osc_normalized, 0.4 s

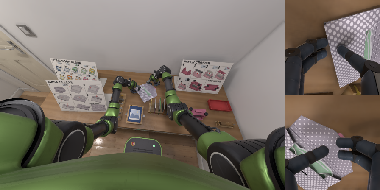R 676 -39 44, 11 3 -99, 5 -100 -2, 12, tips 0 -15 127, 12 14 129, -12 15 129. L 602 118 22, 11 -30 -95, 33 -89 32, 16, tips 0 17 145, 12 -16 146, -12 -16 147. Base. Head 6 60. Camera 100 7 826, 49 5 -87, 10 -99 0

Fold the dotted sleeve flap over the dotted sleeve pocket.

[0.052, -0.038, -0.040, 0.019, -0.014, 0.125, 0.75, 0.000, -0.016, 0.012, 0.000, 0.016, 0.013, 0.000, 0.010, 0.013, 0.000, 0.000, 0.000, 0.000, 0.000, 0.000, 0.75, 0.000, 0.000, 0.000, 0.000, 0.000, 0.000, 0.000, 0.000, 0.000, 0.000, 0.000, 0.000, 0.000, 0.000]
